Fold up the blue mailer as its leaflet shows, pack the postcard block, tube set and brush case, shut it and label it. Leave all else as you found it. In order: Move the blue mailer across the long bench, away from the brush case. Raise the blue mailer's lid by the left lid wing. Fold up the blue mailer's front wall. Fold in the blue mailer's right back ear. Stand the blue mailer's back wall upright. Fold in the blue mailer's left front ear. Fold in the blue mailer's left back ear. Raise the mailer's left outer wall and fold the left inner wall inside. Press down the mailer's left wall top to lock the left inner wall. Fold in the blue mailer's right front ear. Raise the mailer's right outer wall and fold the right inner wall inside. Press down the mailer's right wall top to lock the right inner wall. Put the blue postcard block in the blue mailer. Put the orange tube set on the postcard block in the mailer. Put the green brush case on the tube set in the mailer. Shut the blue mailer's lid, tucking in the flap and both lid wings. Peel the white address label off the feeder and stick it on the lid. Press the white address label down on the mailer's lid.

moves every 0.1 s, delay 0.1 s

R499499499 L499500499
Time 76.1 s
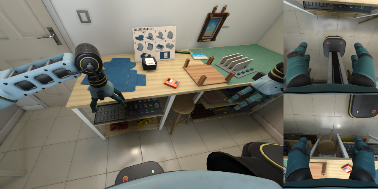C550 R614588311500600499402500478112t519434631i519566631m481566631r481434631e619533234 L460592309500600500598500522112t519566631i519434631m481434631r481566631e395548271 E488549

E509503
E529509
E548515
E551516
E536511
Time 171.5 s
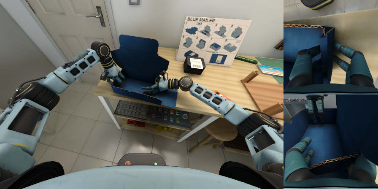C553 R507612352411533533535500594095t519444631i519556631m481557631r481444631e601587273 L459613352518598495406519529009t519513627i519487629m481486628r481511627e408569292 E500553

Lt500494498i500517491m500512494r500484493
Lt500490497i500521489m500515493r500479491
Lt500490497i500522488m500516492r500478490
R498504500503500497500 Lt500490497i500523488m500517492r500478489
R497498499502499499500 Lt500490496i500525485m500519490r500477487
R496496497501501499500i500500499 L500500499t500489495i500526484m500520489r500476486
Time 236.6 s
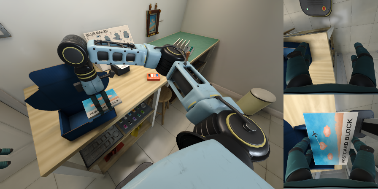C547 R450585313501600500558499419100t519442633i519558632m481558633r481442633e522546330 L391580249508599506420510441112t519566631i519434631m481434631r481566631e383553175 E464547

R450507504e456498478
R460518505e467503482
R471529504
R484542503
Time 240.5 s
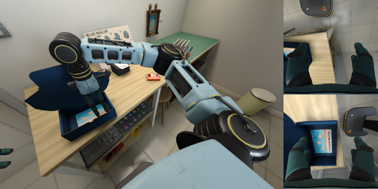C547 R451583313499600501555501417112t519435632i519566631m481565632r481434631e524544331 L391580249509599506420511441112t519566631i519434631m481434631r481566631e383553175 E464547

R562497526499508499500
R562497526499508499500
R562498526499508499500
R562498527500508499500e560505493
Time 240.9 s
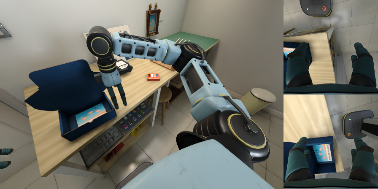C547 R470581322499600500548501412112t519435632i519566631m481565632r481434631e544545334 L391580249509599506420511441112t519566631i519434631m481434631r481566631e383553174 E464547

R562498527500508499500e558505489
R562497527500508499500e556506485
R552498522500507499500e545504485
R534499513e527504490
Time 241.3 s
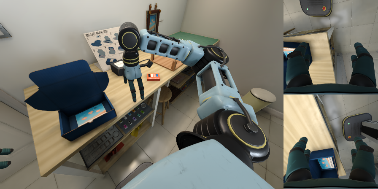C547 R487581330499600500541501409112t519435632i519566631m481565632r481434631e564547331 L391580249509599506420511441112t519566631i519434631m481434631r481566631e383553174 E464547

R516500506e512501495
hold
hold
hold
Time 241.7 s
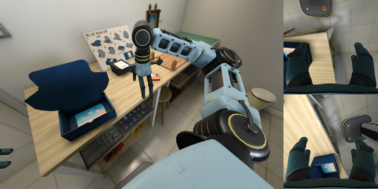C547 R498580335500600500536500407112t519435632i519566631m481565632r481434631e571548328 L391580249508599506420510441112t519566631i519434631m481434631r481566631e382553175 E464547

B501499501
B507495507
B516488516
B521484521
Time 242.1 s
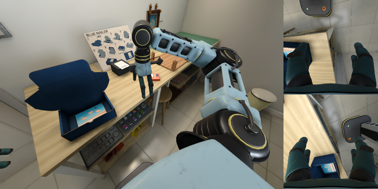C547 R498580335500600501536501407112t519435632i519566631m481565632r481434631e571548329 L391580249508599507420511441112t519566631i519434631m481434631r481566631e382553176 E464547

R501502503499500500500 B517487517
hold
hold
hold
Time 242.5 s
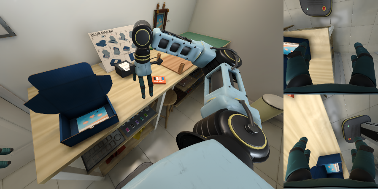C548 R498581334500600499536499407112t519435632i519566631m481565632r481434631e571547325 L391580249508599505420510441112t519566631i519434631m481434631r481566631e383553172 E464547

hold
hold
hold
hold
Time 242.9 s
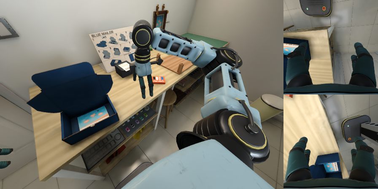C547 R498580335500600500536500407112t519435632i519566631m481565632r481434631e571548328 L391580249508599506420511441112t519566631i519434631m481434631r481566631e382553175 E464547

hold
R514499514500504500500t500504500i500496500m500496500r500505501
R527500532500507500500t500507500i500494500m500495500r500506501
R537500545500510500500t500508502i500487504m500487504r500514504
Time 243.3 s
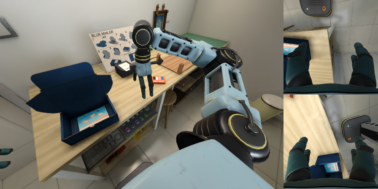C547 R499580335500600500535500406112t519436632i519565631m481565632r481435631e572548328 L391580249508599506420511441112t519566631i519434631m481434631r481566631e383553175 E464547

R542499549500511500500t500502499i500497499m500497499r500503499
R543499550500511500500t500502499i500498499m500498499r500502499
R543499550501511500500r500499498
R542499550501511499500t500503500i500498499m500498499r500502499
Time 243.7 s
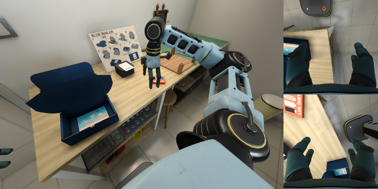C547 R511580351499600499524499403099t519442632i519557632m481557632r481443632e578550324 L391580249508599506420510441112t519566631i519434631m481434631r481566631e382553175 E464547

R542499550501511499500t500507501i500490501m500490501r500510501
R539501550501512499500t500519501i500471501m500471501r500529501
R534503552501512499500t500504500i500493501m500494501r500507501
R524507553501511499500t500494499i500508499m500508499r500492499e485495508
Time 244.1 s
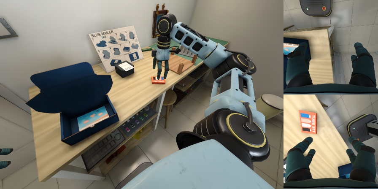C547 R524580368499600499512499401080t519451632i519547633m481547633r481453633e581551323 L391580249508599506420510441112t519566631i519434631m481434631r481566631e382553175 E464547

R514513554501510499500i500515498m500515498e476496513
R504524551502508500500
R499532544502506500500
R498528529r500498499
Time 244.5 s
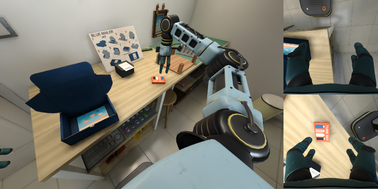C547 R530584385500600499500499400091t519446631i519553632m481553632r481447632e574549326 L391580249508599506420510441112t519566631i519434631m481434631r481566631e382553175 E464547

hold
hold
hold
hold
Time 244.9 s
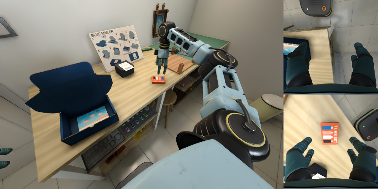C547 R530591392499600500497500400093t519445631i519554631m481555631r481445631e570551328 L391580249508599506420510441112t519566631i519434631m481434631r481566631e382553174 E464547

hold
hold
R500513500
R500528500
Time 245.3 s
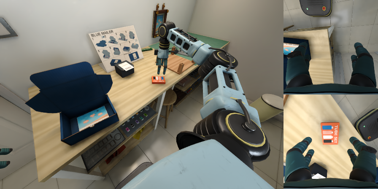C547 R530591393500600500497500400093t519445631i519554631m481555631r481445631e570551329 L391580249508599506420510441112t519566631i519434631m481434631r481566631e382553175 E464547

R500539501
R500543501
R500543500
R500542499
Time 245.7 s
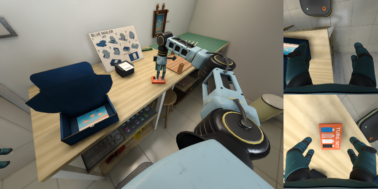C547 R529603393500600500497500400093t519445631i519555631m481555631r481445631e570554328 L391580249508599506420510441112t519566631i519434631m481434631r481566631e382553175 E464547

R500535499
R500526499
R501515499
hold
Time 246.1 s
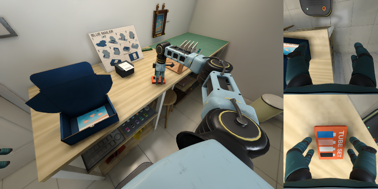C547 R529615393500600500497500400093t519445631i519555631m481555631r481445631e571558328 L391580249508599506420510441112t519566631i519434631m481434631r481566631e382553175 E464547

hold
R500500499t500505500i500494500m500495500r500506500
Rt500511500i500488500m500489500r500512500
Rt500511500i500488500m500489500r500512500
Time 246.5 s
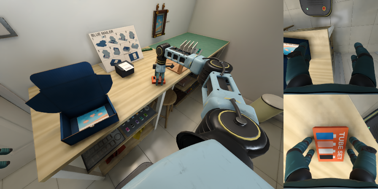C547 R530616393500600500497500400088t519448631i519552631m481553631r481447631e571558328 L391580249508599506420510441112t519566631i519434631m481434631r481566631e382553175 E464547

Rt500511500i500489500m500489500r500511500
Rt500502500i500496500m500496500r500505500
Rt500504500i500491500m500493500r500508500
Rt500508500i500485500m500487500r500513500
hold
Ri500487500
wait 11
R500493499
R500484499
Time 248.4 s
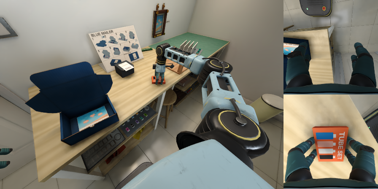C547 R530616393500600500497500400070t519457631i519543631m481543631r481457631e571558328 L391580249508599506420510441112t519566631i519434631m481434631r481566631e382553175 E464547

R500465499e499487502
R501448498
R501437497
R501434493500499499500
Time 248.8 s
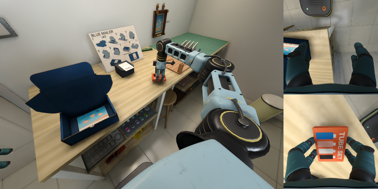C547 R529608393500600500497500400070t519457631i519543631m481543631r481457631e571556328 L391580249508599506420510441112t519566631i519434631m481434631r481566631e382553174 E464547

R502441481500497499500
R503451467500495499500
R502462453500493500500
R499472444499490500500
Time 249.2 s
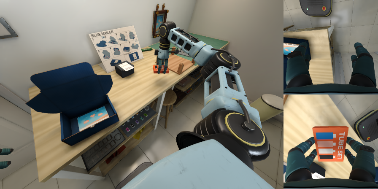C547 R530588389500600501500501400070t519457631i519543631m481543631r481457631e573551327 L391580249508599506420510441112t519566631i519434631m481434631r481566631e383553174 E464547

R488482441499487500500
R475490442499484500500
R463497445499482500500
R455501447498481500500e493497504
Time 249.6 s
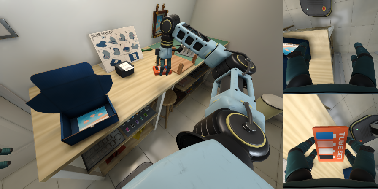C547 R527581371500600502513502401070t519457631i519543631m481543631r481457631e581551323 L391580249508599506420510441112t519566631i519434631m481434631r481566631e382553175 E464547

R451502448498481500500
R450503448499480500500
R450503448499480500500
R450503448499480500500
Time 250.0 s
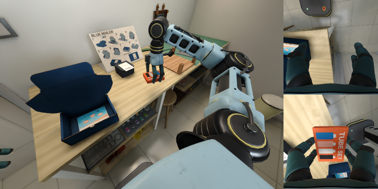C547 R512581355500600501533501406070t519457631i519543631m481543631r481457631e578550324 L391580249508599506420510441112t519566631i519434631m481434631r481566631e382553175 E464547

R450503448499480500500
R452503451499481500500e465495515
R466503464499486501500e473495510
R481502479499492501500
